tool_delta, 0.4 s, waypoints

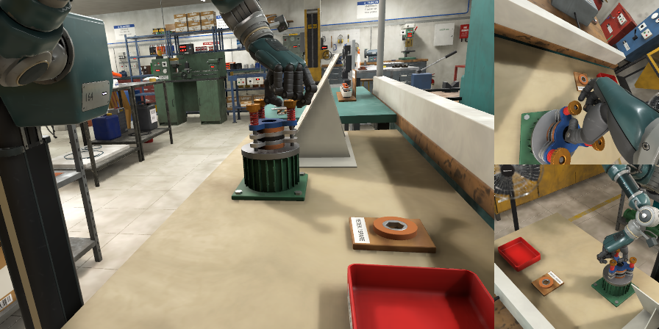R 75 96 701, 0 100 0, 69 0 -72, 24, tips 16 20 106, 16 73 108, 6 44 74, -10 40 65, -22 40 57. Base. Camera 264, -2 28 96, 100 7 0

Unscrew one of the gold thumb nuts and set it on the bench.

R501500496500500524499t500500500i500500500m500500500r500500501l500500502 B500500500
